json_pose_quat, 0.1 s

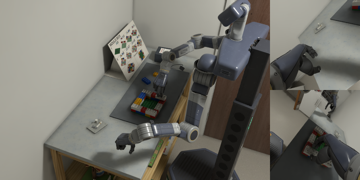R 372 94 77, 0 0 -100, -16 99 0, 30, tips 15 24 124, 24 69 125, 6 70 125, -10 40 66, -21 39 59. L 287 601 78, 0 1 -100, -100 0 0, 39, tips 15 -19 124, 24 -73 125, 7 -73 125, -10 -40 66, -21 -39 59. Base. Camera -300 1441 1269, 43 -66 -62, -83 -56 3
{"right": {"position": [0.372, 0.094, 0.077], "rotation": [0.001, -0.079, 0.997, 0.000], "gripper": 0.030, "thumb": [0.015, 0.024, 0.124], "index": [0.024, 0.069, 0.125], "middle": [0.006, 0.070, 0.125], "ring": [-0.010, 0.040, 0.066], "little": [-0.021, 0.039, 0.059]}, "left": {"position": [0.287, 0.601, 0.078], "rotation": [0.000, -0.708, 0.707, 0.004], "gripper": 0.039, "thumb": [0.015, -0.019, 0.124], "index": [0.024, -0.073, 0.125], "middle": [0.007, -0.073, 0.125], "ring": [-0.010, -0.040, 0.066], "little": [-0.021, -0.039, 0.059]}, "base": [0.000, 0.000, 0.000]}

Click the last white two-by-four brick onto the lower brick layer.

{"right": {"gripper": 0.023, "thumb": [0.015, 0.028, 0.124], "index": [0.024, 0.064, 0.125], "middle": [0.006, 0.065, 0.125], "little": [-0.021, 0.039, 0.060]}, "left": {"thumb": [0.015, -0.020, 0.124], "middle": [0.007, -0.074, 0.125], "little": [-0.021, -0.040, 0.059]}}
